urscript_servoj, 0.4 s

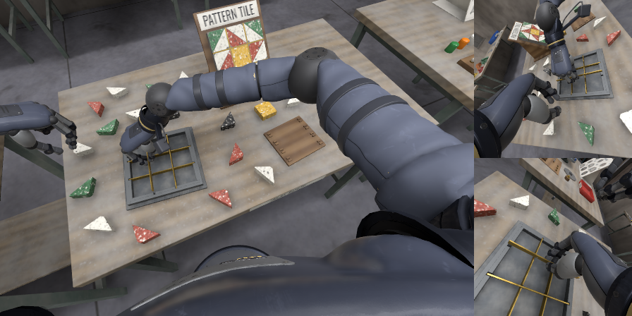R joints 76 4 -101 77 91 -40 -21, 466 163 55, 0 0 -100, 0 100 0, 0, tips 15 39 124, 24 52 125, 6 54 125, -10 42 58, -22 41 52. L joints 72 79 -75 112 106 -56 -34, 460 301 189, 0 0 -100, -50 86 0, 12, tips 16 -34 124, 24 -60 126, 7 -60 125, -10 -40 66, -21 -39 60. Torso joints 776. Base. Camera 114 -15 609, 47 -12 -88, -24 -97 0
servoj([1.3225, 0.0688, -1.7590, 1.3450, 1.5968, -0.7027, -0.3672]) # right
rq_move(255) # right
set_thumb([0.015, 0.039, 0.124]) # right
set_index([0.024, 0.052, 0.125]) # right
set_middle([0.006, 0.054, 0.125]) # right
set_ring([-0.010, 0.042, 0.058]) # right
set_little([-0.022, 0.041, 0.052]) # right
servoj([1.2533, 1.3854, -1.3174, 1.9500, 1.8438, -0.9783, -0.5981]) # left
rq_move(224) # left
set_thumb([0.016, -0.034, 0.124]) # left
set_index([0.024, -0.060, 0.126]) # left
set_middle([0.007, -0.060, 0.125]) # left
set_ring([-0.010, -0.040, 0.066]) # left
set_little([-0.021, -0.039, 0.060]) # left
set_torso([0.776])
set_base([0.000, 0.000, 0.0000])

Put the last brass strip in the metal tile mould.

servoj([1.2924, 0.0518, -1.7362, 1.2961, 1.6471, -0.7280, -0.4933]) # right
set_thumb([0.016, 0.046, 0.122]) # right
set_index([0.023, 0.048, 0.124]) # right
set_middle([0.006, 0.051, 0.123]) # right
set_ring([-0.010, 0.041, 0.058]) # right
set_little([-0.021, 0.041, 0.052]) # right
servoj([1.2526, 1.3856, -1.3175, 1.9495, 1.8450, -0.9777, -0.5993]) # left
set_thumb([0.015, -0.033, 0.124]) # left
set_middle([0.006, -0.061, 0.126]) # left
set_base([0.000, 0.000, 0.0004])
